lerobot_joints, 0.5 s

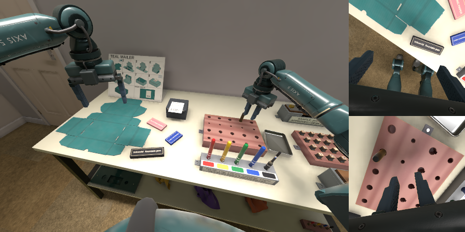R joints 61 58 -46 79 -109 105 -94, 498 -440 140, -1 0 -100, -96 -29 1, 28. L joints 108 30 -92 83 -75 99 -126, 506 139 281, 0 0 -100, 0 -100 0, 110. Torso joints 334. Base. Camera 113 -16 512, 76 -14 -64, -19 -98 0
{"right_j1.pos": 61.2, "right_j2.pos": 58.1, "right_j3.pos": -46.0, "right_j4.pos": 78.9, "right_j5.pos": -108.6, "right_j6.pos": 105.4, "right_j7.pos": -94.1, "right_grip.pos": 25, "left_j1.pos": 108.1, "left_j2.pos": 29.8, "left_j3.pos": -91.6, "left_j4.pos": 82.5, "left_j5.pos": -75.4, "left_j6.pos": 99.3, "left_j7.pos": -126.3, "left_grip.pos": 100, "t1.pos": 334.3, "forward.pos": 0.0, "left.pos": 0.0, "turn_left.pos": 0.0}

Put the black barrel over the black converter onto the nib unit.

{"right_j1.pos": 68.4, "right_j2.pos": 49.3, "right_j3.pos": -51.3, "right_j4.pos": 58.4, "right_j5.pos": -113.5, "right_j6.pos": 100.9, "right_j7.pos": -125.8, "right_grip.pos": 25, "left_j1.pos": 108.1, "left_j2.pos": 29.8, "left_j3.pos": -91.6, "left_j4.pos": 82.5, "left_j5.pos": -75.3, "left_j6.pos": 99.3, "left_j7.pos": -126.3, "left_grip.pos": 100, "t1.pos": 334.3, "forward.pos": -0.1, "left.pos": -0.1, "turn_left.pos": 0.0}
